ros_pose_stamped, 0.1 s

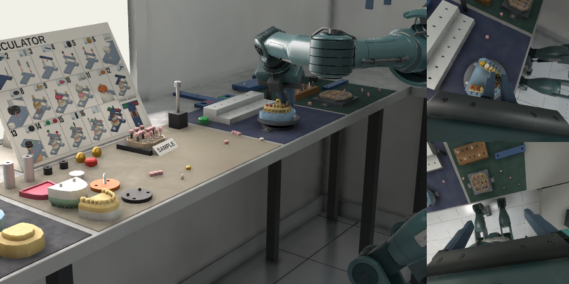R 325 -136 291, 0 0 -100, 0 -100 0, 110. L 386 248 75, 9 -57 -81, -98 -18 2, 13. Base. Camera -544 1789 553, 57 -76 -31, -80 -61 0
right_pose: {position: {x: 0.3253, y: -0.1355, z: 0.2908}, orientation: {x: -1.000, y: 0.001, z: 0.000, w: 0.000}}
right_gripper: {position: 0.1100}
left_pose: {position: {x: 0.3859, y: 0.2477, z: 0.0751}, orientation: {x: 0.732, y: -0.610, z: 0.229, w: 0.201}}
left_gripper: {position: 0.0126}
base: {forward: 0.0000, left: 0.0000, turn_left: 0.000}

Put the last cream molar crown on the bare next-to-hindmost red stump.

left_pose: {position: {x: 0.3856, y: 0.2481, z: 0.0846}, orientation: {x: 0.732, y: -0.610, z: 0.229, w: 0.201}}
left_gripper: {position: 0.0316}
